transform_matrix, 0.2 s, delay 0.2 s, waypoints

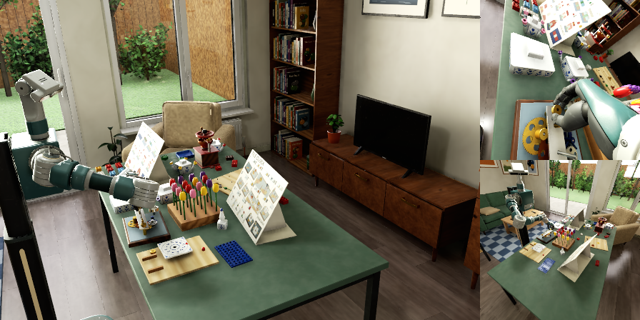R 394 87 846, -1 1 -100, 60 80 0, 14, tips 15 31 124, 24 61 126, 6 60 125, -10 43 56, -22 42 51. Base. Camera 90 -1713 1787, 39 84 -38, 90 -43 -4
matrix: -0.803 0.596 -0.013 0.394 0.596 0.803 0.013 0.087 0.019 0.003 -1.000 0.846; gripper: 0.014; thumb: 0.015 0.031 0.124; index: 0.024 0.061 0.126; middle: 0.006 0.060 0.125; ring: -0.010 0.043 0.056; little: -0.022 0.042 0.051
base: 0.000 0.000 0.000

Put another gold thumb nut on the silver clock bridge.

matrix: -0.314 0.949 -0.009 0.394 0.949 0.315 0.016 0.087 0.018 -0.004 -1.000 0.845; gripper: 0.000; thumb: 0.018 0.044 0.120; index: 0.022 0.052 0.123; middle: 0.006 0.055 0.123; little: -0.021 0.041 0.052
